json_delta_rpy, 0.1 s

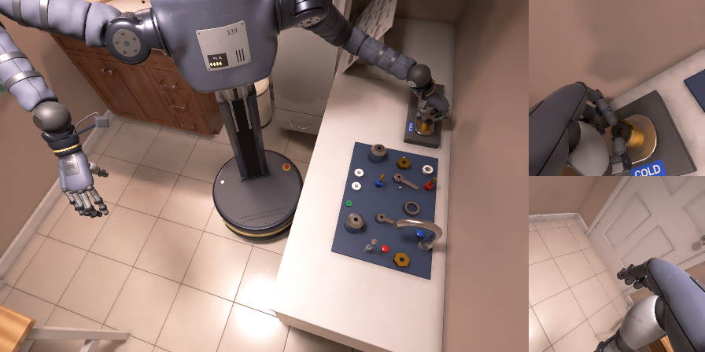R 351 -409 323, 0 0 -100, 100 0 0, 96, tips 15 -12 123, 21 106 124, 4 106 125, -13 107 122, -28 104 102. L 205 684 78, 0 -1 -100, -39 -92 1, 9, tips 17 -29 106, 18 -62 108, 6 -44 67, -10 -41 60, -21 -41 54. Base. Camera 800 -1 1011, -49 3 -87, 21 97 -8

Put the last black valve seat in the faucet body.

{"left": {"grip": 0.12, "thumb": {"thumb_x": -0.5, "thumb_y": 1.5, "thumb_z": 0.5}, "index": {"index_x": -0.1, "index_y": -2.0, "index_z": 0.0}}}
